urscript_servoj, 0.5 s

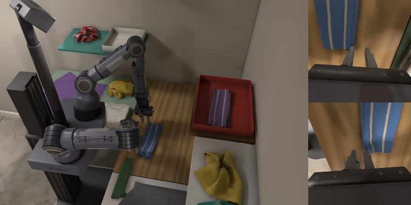R joints -6 81 33 108 -100 54 26, 347 45 787, 12 -1 -99, 99 -5 12, 18. L joints 12 53 -13 120 -105 7 -8, 363 282 787, 6 0 -100, -100 6 -6, 26. Torso joints 594. Base. Camera 647 -918 2154, -13 70 -70, 99 16 -2
servoj([-0.0966, 1.4222, 0.5674, 1.8909, -1.7447, 0.9495, 0.4533]) # right
rq_move(214) # right
servoj([0.2007, 0.9187, -0.2299, 2.0911, -1.8279, 0.1284, -0.1469]) # left
rq_move(195) # left
set_torso([0.594])
set_base([0.000, 0.000, 0.0000])

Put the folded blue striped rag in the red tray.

servoj([-0.0726, 1.3938, 0.6016, 1.8477, -1.6266, 0.9565, 0.3206]) # right
rq_move(168) # right
servoj([-0.1685, 1.0162, -0.6410, 2.0736, -1.7129, -0.2083, -0.0814]) # left
rq_move(167) # left
set_torso([0.595])
